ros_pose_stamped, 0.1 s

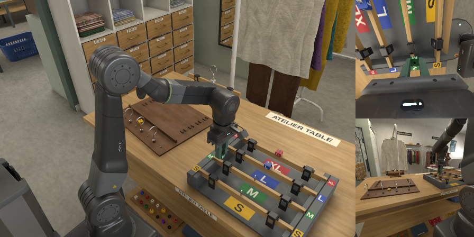R 463 -184 126, 0 1 -100, -99 11 0, 21. Base. Camera -177 -564 834, 59 54 -59, 65 -76 -5
pose: {position: {x: 0.4632, y: -0.1840, z: 0.1256}, orientation: {x: -0.666, y: 0.746, z: 0.003, w: 0.003}}
gripper: {position: 0.0212}
base: {forward: 0.0000, left: 0.0000, turn_left: 0.000}

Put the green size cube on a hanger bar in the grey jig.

pose: {position: {x: 0.4624, y: -0.2361, z: 0.1350}, orientation: {x: -0.672, y: 0.740, z: 0.003, w: 0.003}}
gripper: {position: 0.0002}
